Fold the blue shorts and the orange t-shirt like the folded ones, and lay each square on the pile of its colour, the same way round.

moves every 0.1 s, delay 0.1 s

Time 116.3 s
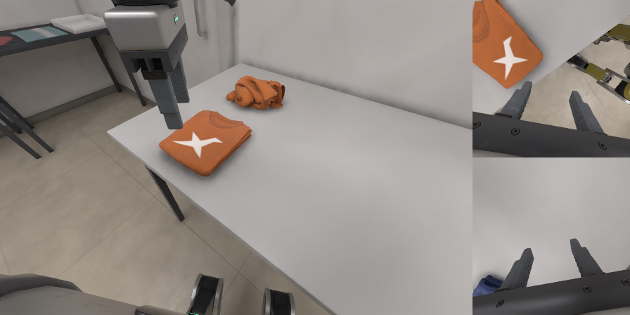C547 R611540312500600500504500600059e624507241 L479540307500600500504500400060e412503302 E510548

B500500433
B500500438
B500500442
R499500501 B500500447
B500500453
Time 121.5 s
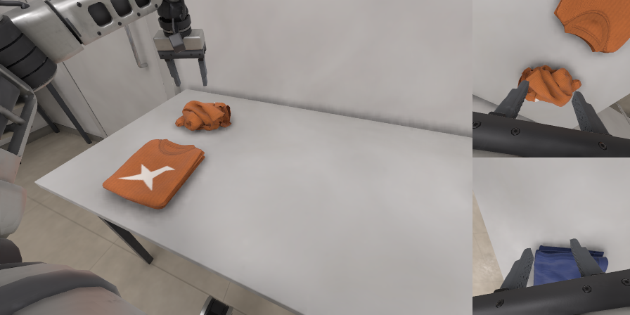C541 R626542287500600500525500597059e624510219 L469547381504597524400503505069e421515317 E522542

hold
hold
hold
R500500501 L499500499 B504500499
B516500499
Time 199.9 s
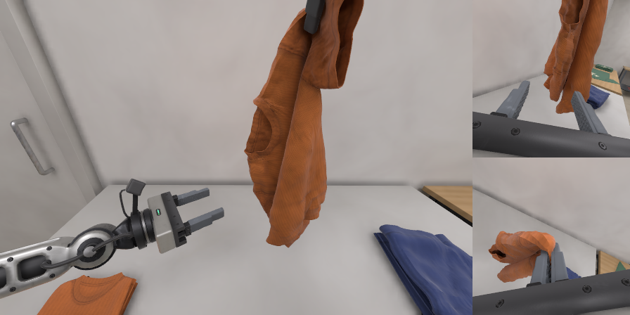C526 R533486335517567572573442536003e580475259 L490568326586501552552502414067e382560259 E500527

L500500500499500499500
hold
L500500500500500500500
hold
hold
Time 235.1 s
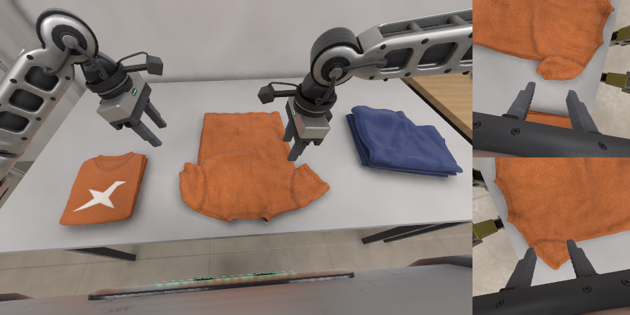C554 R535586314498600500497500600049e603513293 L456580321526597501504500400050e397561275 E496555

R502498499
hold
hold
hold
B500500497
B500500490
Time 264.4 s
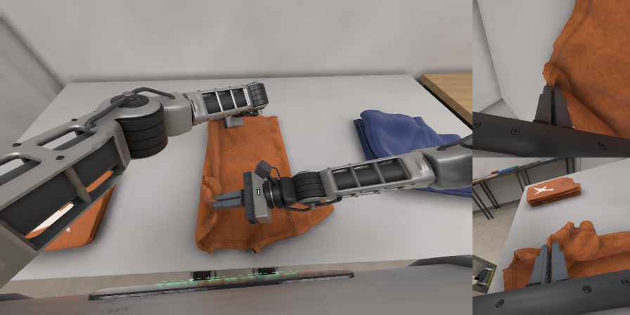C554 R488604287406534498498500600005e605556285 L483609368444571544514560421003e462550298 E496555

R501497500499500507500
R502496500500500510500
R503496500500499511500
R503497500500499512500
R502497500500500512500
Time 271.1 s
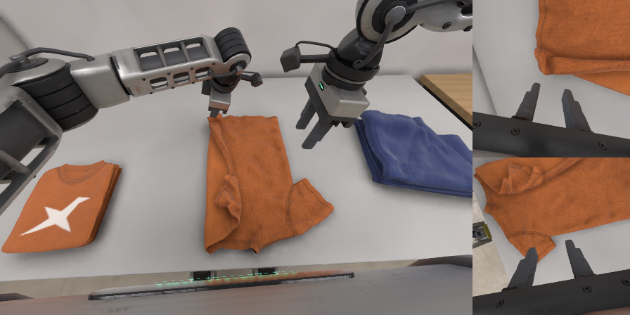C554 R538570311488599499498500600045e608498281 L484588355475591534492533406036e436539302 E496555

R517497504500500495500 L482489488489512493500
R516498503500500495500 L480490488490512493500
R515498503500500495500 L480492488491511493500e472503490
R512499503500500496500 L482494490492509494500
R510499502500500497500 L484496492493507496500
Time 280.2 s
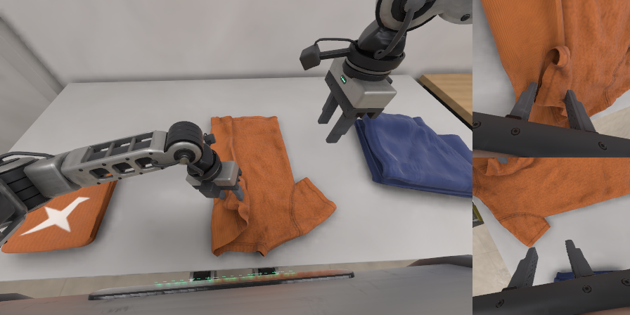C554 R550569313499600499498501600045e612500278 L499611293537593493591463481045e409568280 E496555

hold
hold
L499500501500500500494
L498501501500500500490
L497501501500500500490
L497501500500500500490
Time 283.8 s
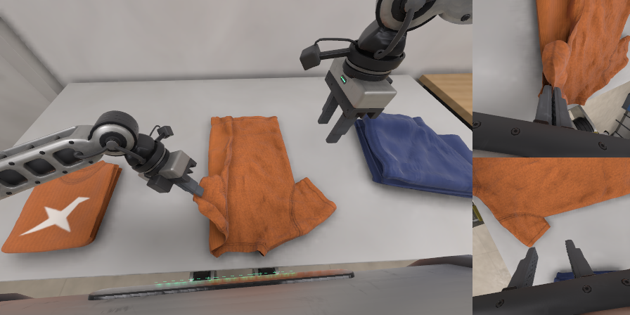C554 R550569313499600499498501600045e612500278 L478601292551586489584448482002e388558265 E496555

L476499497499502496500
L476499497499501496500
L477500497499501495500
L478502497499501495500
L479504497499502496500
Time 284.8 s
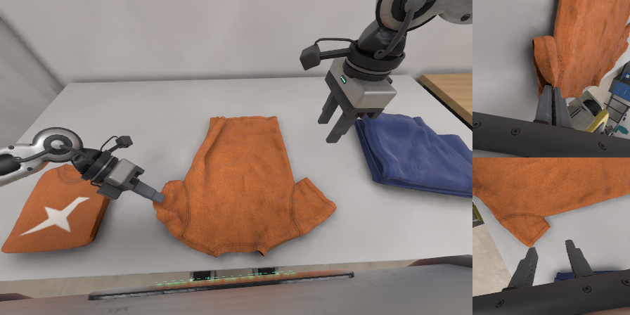C554 R550569313499600499498501600045e612500278 L454606289562576482573435479002e376548245 E496555

L487511498499501498500
L491508499
L495505499500501499500
hold
hold
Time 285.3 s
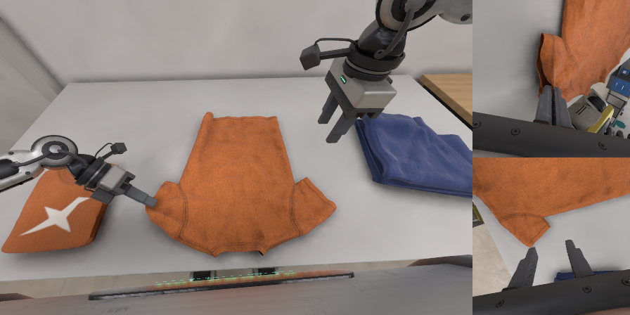C554 R550569313499600499498501600045e612500278 L448610289564574480571433478002e375548242 E496555

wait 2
L501498501500499500500
L503495501500498501500
L506490501500497502500
L509485501501496502500
L512481502501495503500
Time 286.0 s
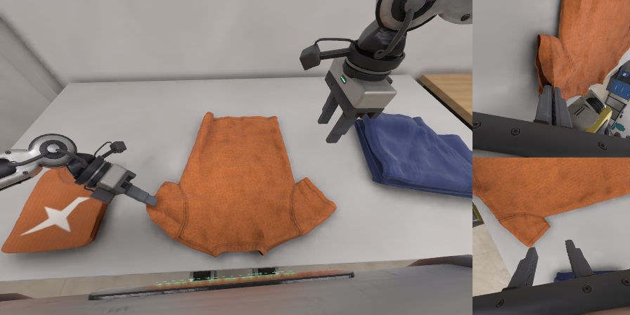C554 R550569313499600499498501600045e612500278 L450607289563575483573434481002e375546242 E496555

L515478503501494504500
L518477503501493505500
L519479502501492505500
L518483501501493507500
L518488501500495508500
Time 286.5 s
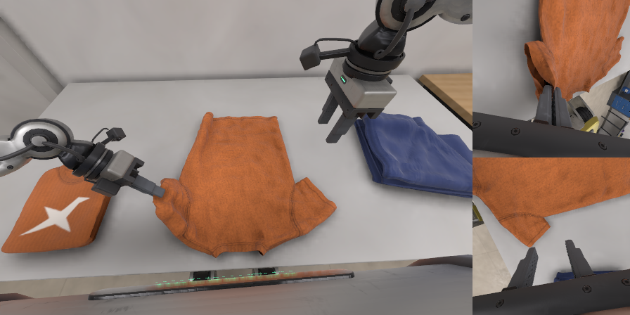C554 R550569313499600499498501600045e612500278 L459595290557581492581442489002e375546246 E496555

L517492501500497510500e509508526
L516493500500497511500e512507530
L516493500501497511500
L516494501501497511500
L515495501500497511500
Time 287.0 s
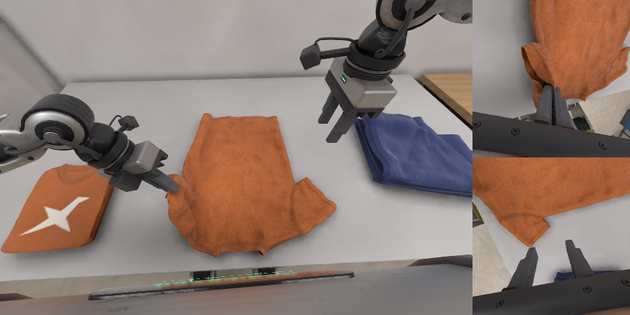C554 R550568313499600499498501600045e612500278 L469591290541591497591459493002e383550263 E496555

L515496500500498511500
L515497500501498511500
L515497501501497511500
L516498501501497511500
L516499500501498511500
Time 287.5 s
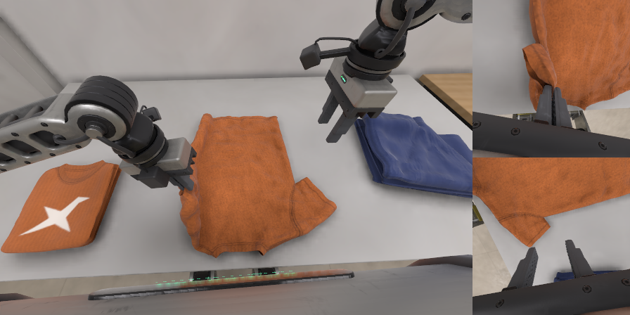C554 R550568313499600499498501600045e612500278 L477589291521598499598479498002e398552281 E496555

L516501500500498512500
L517502500499498511500e536491527
L518504501500498511500e534483526
L518506500500498511500e535482523
L518507500500498511500e536482520
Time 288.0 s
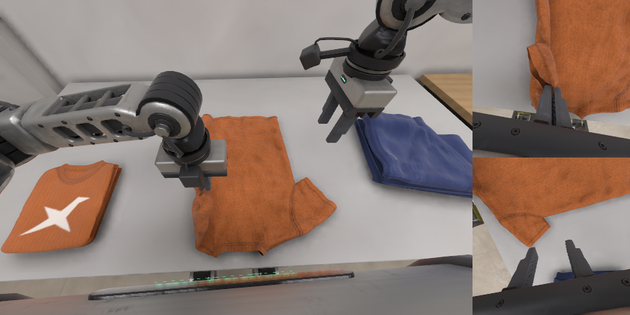C554 R550569313499600499498501600045e612500278 L487590291499600500600501502002e418546296 E496555

L518507500499498511500e537482517
L518508500499498511500e538483514
L517510501500498511500e539486510
L517511501500498510500e538488507
L517513500499498510500e538487505
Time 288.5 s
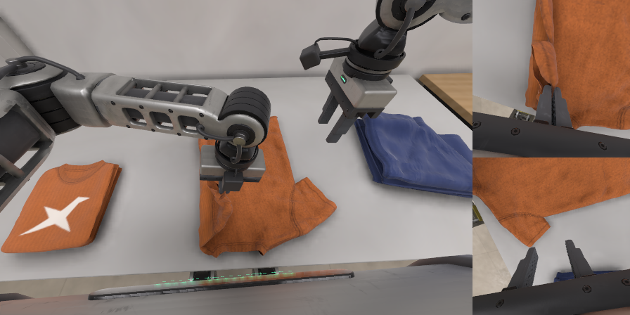C554 R550569313499600499498501600045e612500278 L496595291477597499597523506002e439538303 E496555

L515514500499498510500e537491502
L513514500500498508500e532499499
L510513500500499506500e524504498
L508511500499499505500
L506507500499499504500
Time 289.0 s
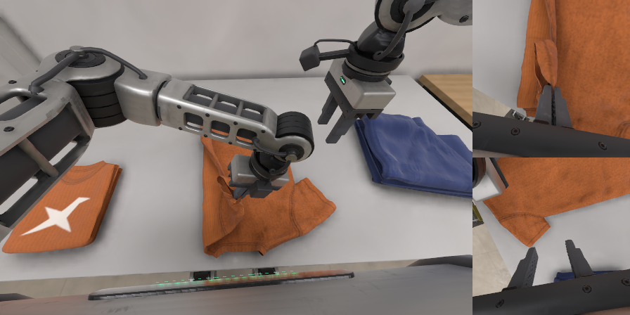C554 R550569313499600499498501600045e612500278 L504603291462593497592538508002e455537302 E496555

L503504500500500502500
L501502500
hold
hold
L500500500
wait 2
L500502500500500501500
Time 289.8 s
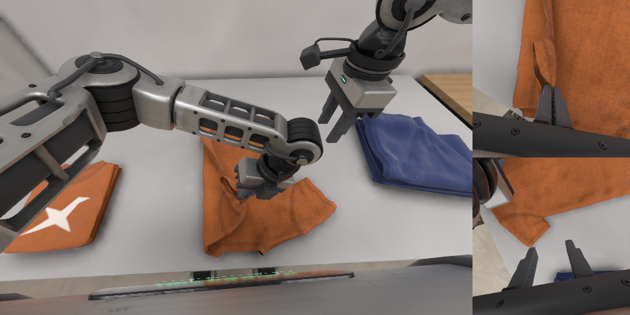C554 R550569313499600499498501600045e612500278 L505604291460592497591540509002e457538302 E496555

L501505500500499503500
L502507500499499504500
L503508500499499504500
L503509500500500504500
L503509500500500504500
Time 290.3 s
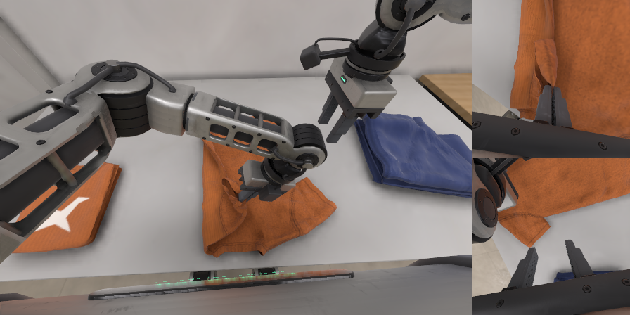C554 R550569313499600499498501600045e612500278 L506607291455589495588546509002e461540301 E496555

L502508500500499503500
L502506500500499503500
L501504500
hold
hold
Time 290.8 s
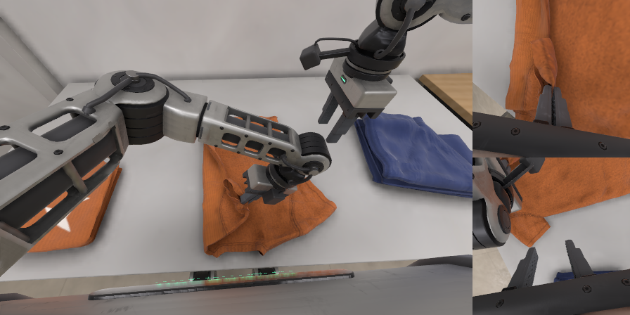C554 R550569313499600499498501600045e612500278 L507611291450587495586550510002e465542299 E496555

L500500500500500500520
hold
hold
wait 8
L503499500
L508497501500500499500
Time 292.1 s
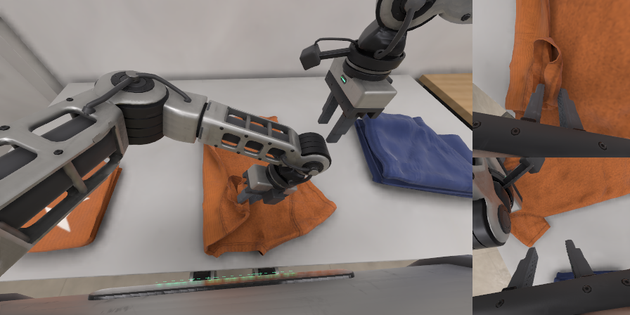C554 R550569313499600499498501600045e612500278 L507611291450587495586550510022e465542299 E496555

L513495501500500498500
L516493500500501497500
L513489501500501494500
L507485501501500491503
L502481502501500489500
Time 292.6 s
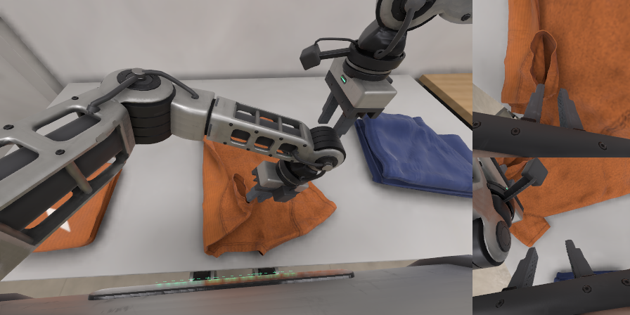C554 R550569313499600499498501600045e612500278 L513606292457590495590544509022e466539300 E496555

L501478503501500488500
L500479505501500488500
L497481506501500488505
L490482508501499488500
L483482510501499489500
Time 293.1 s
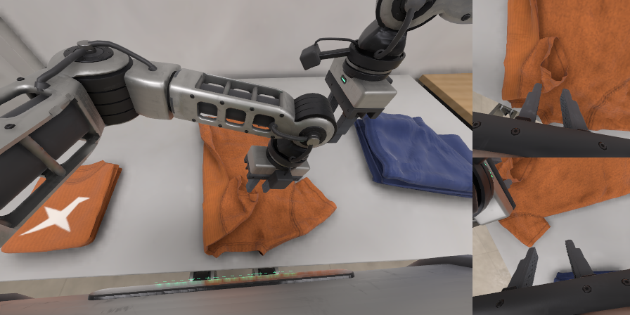C554 R550569313499600499498501600045e612500278 L513596294476597497597524510030e455534303 E496555

L475482514501500489500
L469483516501500489505
L464485518501500489500
L461486519501500489503
L460489520502500489500
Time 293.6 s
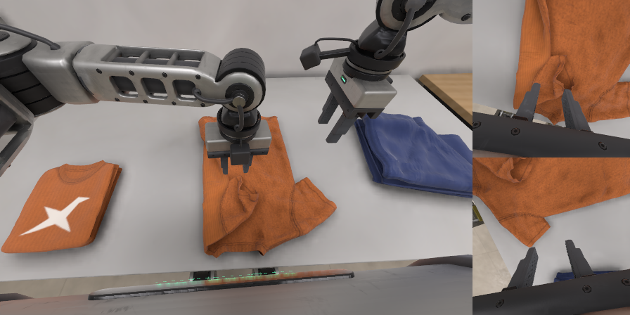C554 R550569313499600499498501600045e612500278 L499587301498600499599502511035e428531301 E496555

L461492520501500490500
L464495520501500490500
L467497519501499491503
L468499519501498492500
L469501520501498493500
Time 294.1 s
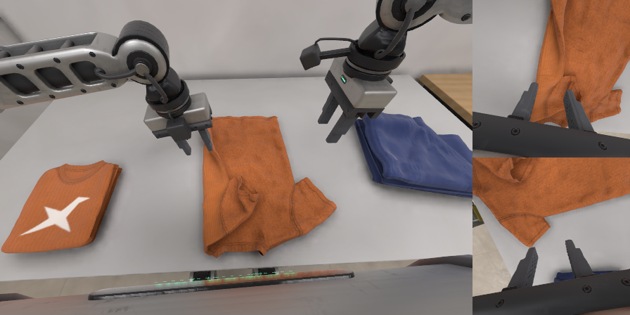C554 R550569313499600499498501600045e612500278 L478582312518598502598482511041e400533288 E496555

L470501521501498494500
L470502521501498494500
L470503522501498493500
L471503522501497493503
L472504522501497494500
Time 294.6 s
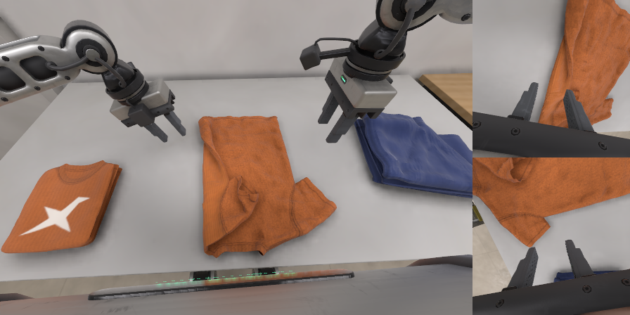C554 R550569313499600499498501600045e612500278 L461583324531595504594468514041e388535276 E496555

L474505520501498495500
L479505516501499496500
L484505513501499496500
L490503509501499497500
L493502506
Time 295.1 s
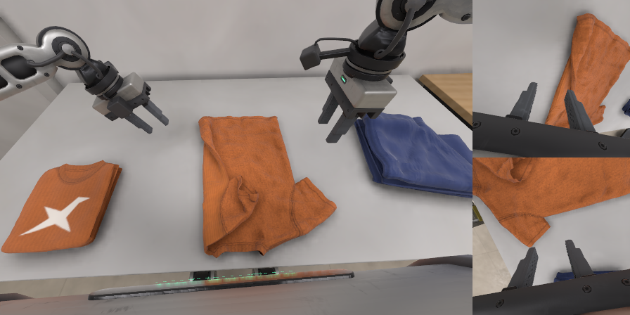C554 R550569313499600499498501600045e612500278 L448586335541591507589458517044e385538271 E496555

hold
hold
hold
hold
L501502504501500499500
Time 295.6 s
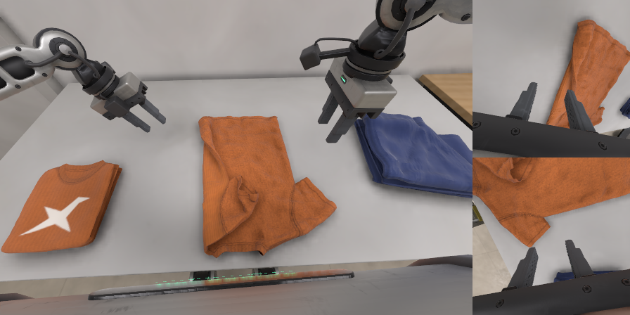C554 R550569313499600499498501600045e612500278 L447586336541591508589458517044e385538271 E496555

L502504508502501498500
L503506514502502497500
L505508519504503496497
L505510521505504496500
L505511522505504495497
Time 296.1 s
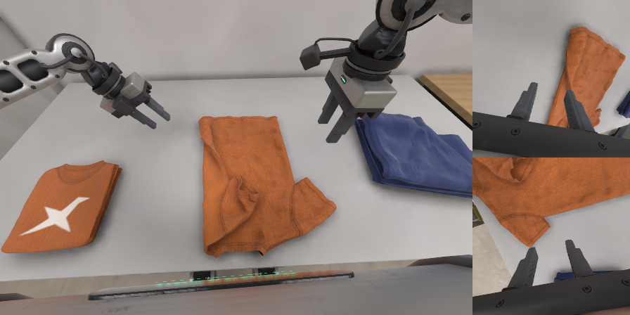C554 R550569313499600499498501600045e612500278 L449590344547588511587452510041e388541275 E496555

L506511523505503495500
L506511523505503495500
L505510523505504496500
L505510523505504496500
L505511522505503495500
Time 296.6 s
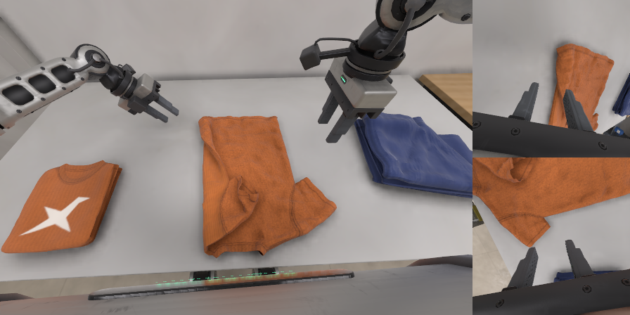C554 R550569313499600499498501600045e612500278 L452596357556582515583444499040e396546281 E496555

L505511522505503495496
L505510523505503496500
L506509521504503496500
L504507515503503497500
L502504509502502498500
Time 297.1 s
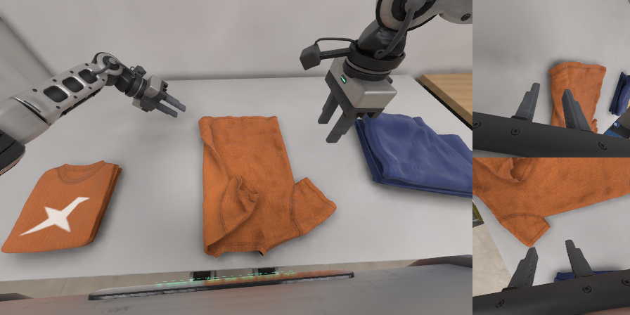C554 R550569313499600499498501600045e612500278 L455601368563576517577437490036e407551288 E496555

L501502504
hold
hold
hold
L501500501500499501500
L503500501500499502500
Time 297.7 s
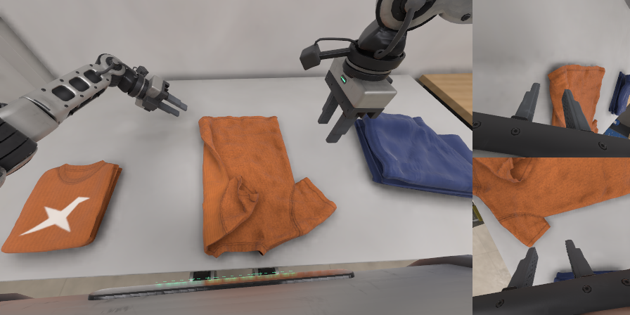C554 R550569313499600499498501600045e612500278 L455602369564575517577437489036e408551289 E496555

L507500501500498505500
L510501501499497507497
L511501501499496509500
L511502501499496509500
L510502501499496509500
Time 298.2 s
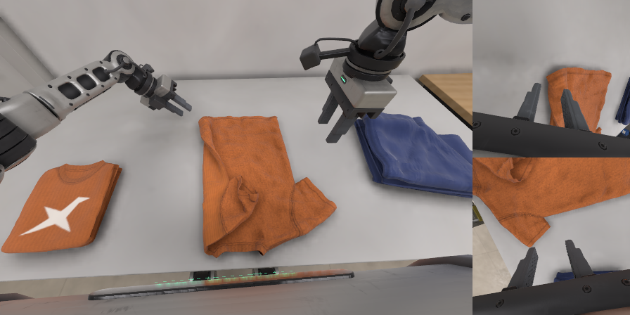C554 R550569313499600499498501600045e612500278 L460602369553582519585447494033e409548291 E496555

L510504501498496510500
L510504501498496510500
L509504500499496510497
L508504500499496510500
L508506500499496509500
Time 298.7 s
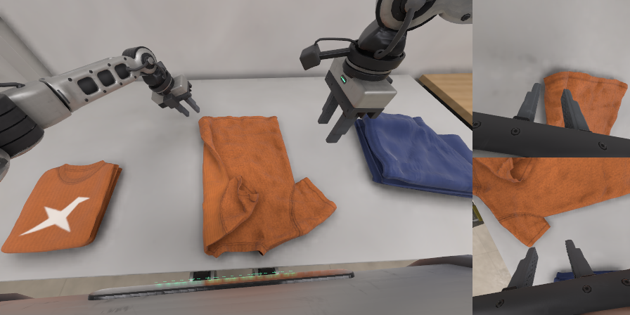C554 R550569313499600499498501600045e612500278 L465604370537591521592462501032e413545294 E496555

L508506501499496509500
L506507500498496510500
L506509500498496510500e517494507
L505512500499496509500e517496507
L504515499499496507500
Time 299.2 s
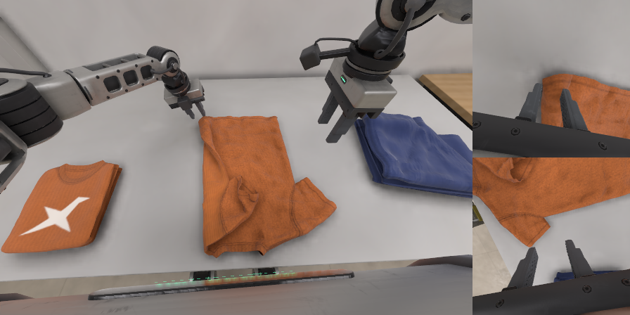C554 R550569313499600499498501600045e612500278 L468608370518596520597480509030e422542298 E496555

L501517499499497506500
L500515500
L499511500
hold
L500501500
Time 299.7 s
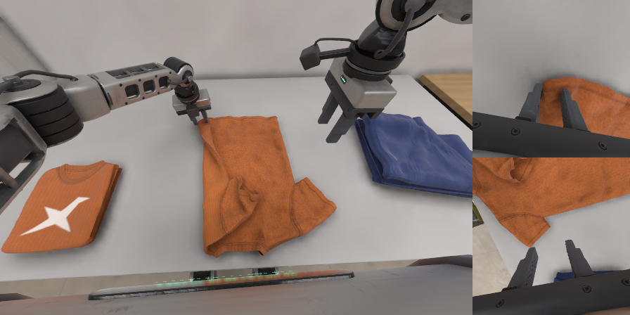C554 R550569313499600499498501600045e612500278 L469616370509598519598488514030e427545299 E496555

L500500500
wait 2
L500501500
L500502500
L500503500
L501503500
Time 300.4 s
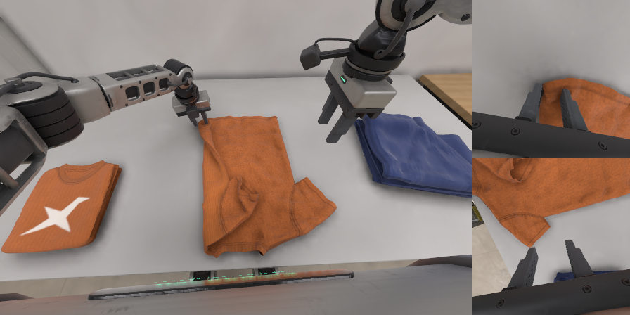C554 R550569313499600499498501600045e612500278 L469617370509598520598488514030e427545299 E496555

L501503500
L500503500
L499503500
L499503500
hold
hold
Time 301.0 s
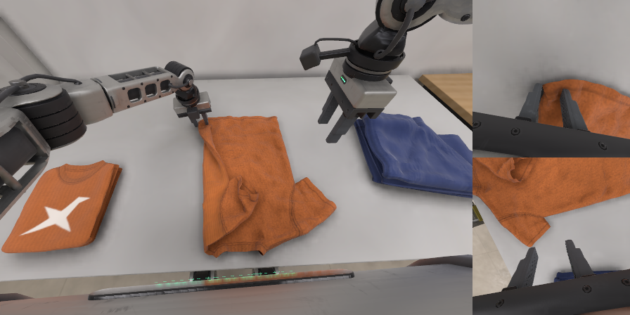C554 R550569313499600499498501600045e612500278 L469618370509598520598488514030e428546299 E496555

L500504500500500500495
L500503500
L501503500500500500493
L502503500
L502503500500500499497
L503502500
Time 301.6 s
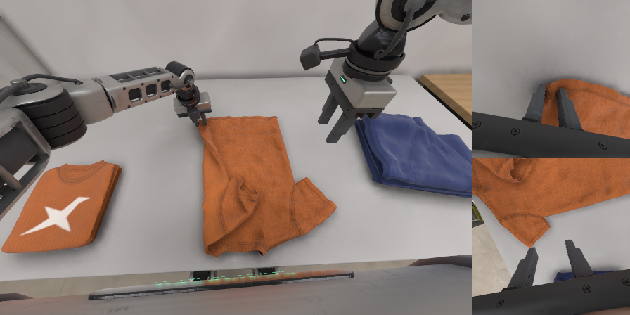C554 R550569313499600499498501600045e612500278 L469618370509598520598489514017e428546299 E496555

L502502500500500500494
L503503500
L501502500500500500497
L501502500
L501503500499500500497
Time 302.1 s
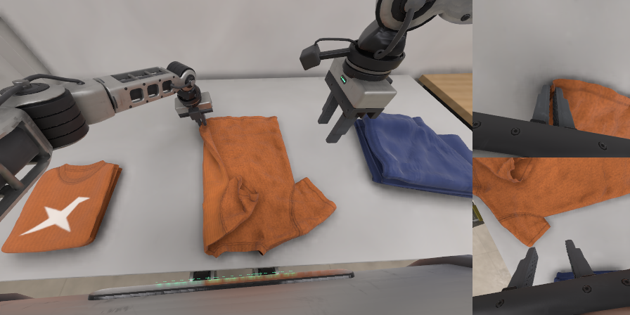C554 R550569313499600499498501600045e612500278 L470618370509598520598488514007e429546300 E496555

hold
L501503500
L501503500
hold
L501503499500500500490
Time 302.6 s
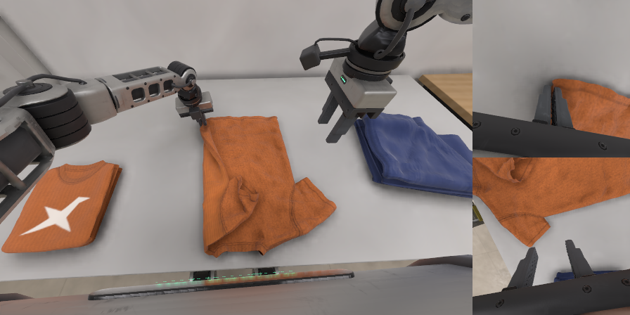C554 R550569313499600499498501600045e612500278 L471618370509598519598488514004e430546300 E496555

hold
hold
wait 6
L500500500
L500498500500500501500
L501493500501500502500
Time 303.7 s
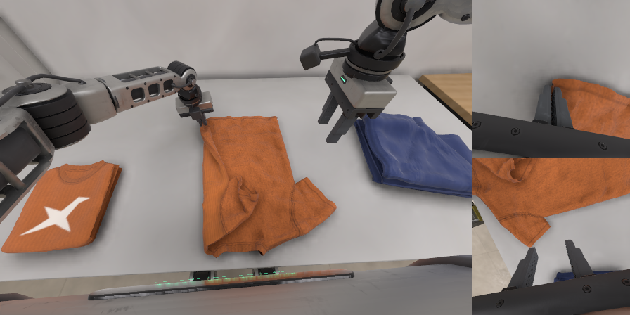C554 R550569313499600499498501600045e612500278 L471617370509598520598488514003e430546300 E496555

L502487500502501503500
L502484501502501503500
L503484501502501503500
L504487500502501504500
L506489501502501506500
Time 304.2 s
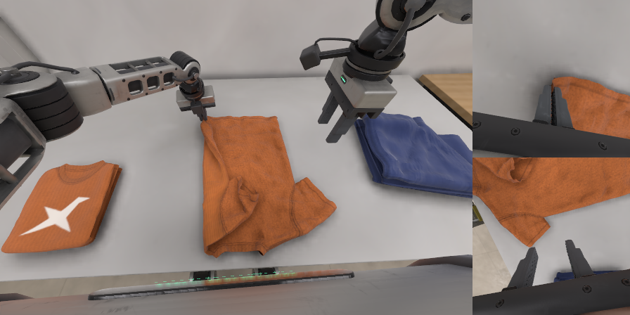C554 R550569313499600499498501600045e612500278 L473610370503597523599494512003e429541300 E496555

L508491501501501506500
L509492501502501506500
L510494501502501506500
L511495501502500506500
L510496501502500506500
